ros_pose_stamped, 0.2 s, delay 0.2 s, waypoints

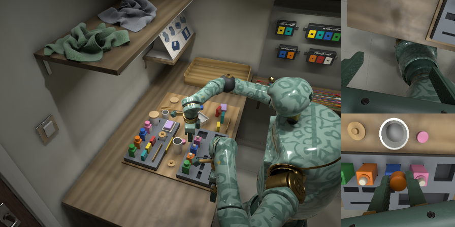R 513 -10 143, 0 -1 -100, 26 -97 1, 26. L 318 266 230, 0 0 -100, 0 -100 0, 110. Base. Camera 267 797 1058, 29 -68 -67, -93 -37 -3
right_pose: {position: {x: 0.5134, y: -0.0102, z: 0.1427}, orientation: {x: 0.991, y: 0.131, z: -0.002, w: 0.007}}
right_gripper: {position: 0.0259}
left_pose: {position: {x: 0.3184, y: 0.2659, z: 0.2300}, orientation: {x: -1.000, y: 0.000, z: 0.001, w: 0.000}}
left_gripper: {position: 0.1100}
base: {forward: 0.0000, left: 0.0000, turn_left: 0.000}

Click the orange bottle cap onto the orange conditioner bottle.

right_pose: {position: {x: 0.4972, y: 0.0359, z: 0.1380}, orientation: {x: 0.991, y: 0.135, z: -0.003, w: 0.006}}
right_gripper: {position: 0.0167}
left_pose: {position: {x: 0.3183, y: 0.2658, z: 0.2294}, orientation: {x: -1.000, y: 0.000, z: 0.001, w: 0.000}}
base: {forward: 0.0001, left: 0.0001, turn_left: 0.000}
